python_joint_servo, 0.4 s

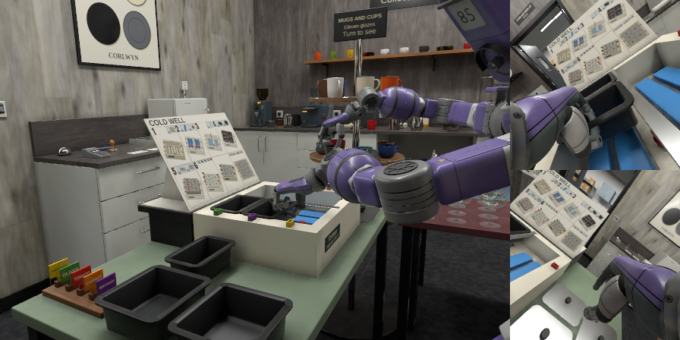R joints 122 80 -82 100 71 -58 30, 569 -420 242, 17 -2 -98, 98 -8 17, 22, tips 15 21 124, 15 73 126, 7 44 74, -10 40 66. L joints 100 23 -82 91 22 -68 72, 651 3 99, 30 -3 -95, -95 9 -30, 0, tips 17 -36 107, 19 -55 108, 7 -45 63, -11 -43 56. Torso joints 392. Base. Camera 420 963 426, 30 -93 -19, -95 -30 -2
right.servo_j([2.126, 1.392, -1.425, 1.746, 1.231, -1.020, 0.518])
right.gripper.move(0.022)
right.move_thumb(0.015, 0.021, 0.124)
right.move_index(0.015, 0.073, 0.126)
right.move_middle(0.007, 0.044, 0.074)
right.move_ring(-0.010, 0.040, 0.066)
left.servo_j([1.742, 0.395, -1.424, 1.588, 0.379, -1.186, 1.253])
left.gripper.move(0.000)
left.move_thumb(0.017, -0.036, 0.107)
left.move_index(0.019, -0.055, 0.108)
left.move_middle(0.007, -0.045, 0.063)
left.move_ring(-0.011, -0.043, 0.056)
torso.move(0.392)
base.move(0.000, 0.000, 0.000)

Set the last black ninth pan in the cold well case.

right.move_thumb(0.015, 0.021, 0.125)
right.move_ring(-0.010, 0.041, 0.066)
left.gripper.move(0.028)
left.move_thumb(0.015, -0.016, 0.108)
left.move_index(0.016, -0.078, 0.108)
left.move_middle(0.007, -0.044, 0.072)
left.move_ring(-0.010, -0.041, 0.064)
